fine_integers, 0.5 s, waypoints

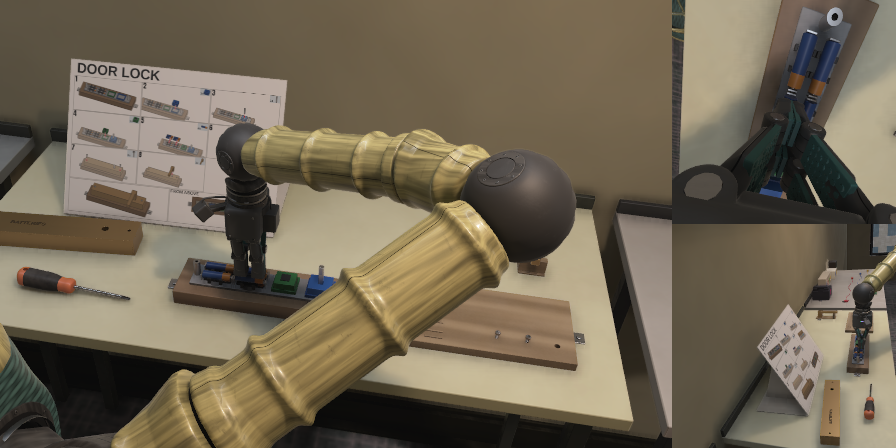R 608 -173 78, 1 0 -100, 99 13 0, 0. Base. Camera -261 -536 910, 76 19 -62, 28 -96 5
60831,-17264,7805,20709,23546,21,0,0,0,0

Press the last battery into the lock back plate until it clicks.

60801,-17240,5822,20702,23537,25,0,4,1,0
